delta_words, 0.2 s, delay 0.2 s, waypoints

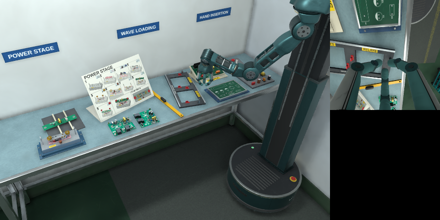R 245 1004 1534, 0 100 0, -12 0 -99, 16, tips 0 -17 153, 14 8 152, -14 8 152. Base. Camera 1145, 0 62 78, 100 1 0

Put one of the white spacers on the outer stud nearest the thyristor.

R right 1 up 1 away 2 tipaway 0 close 1t500501500i499500501m501500500 B510499422
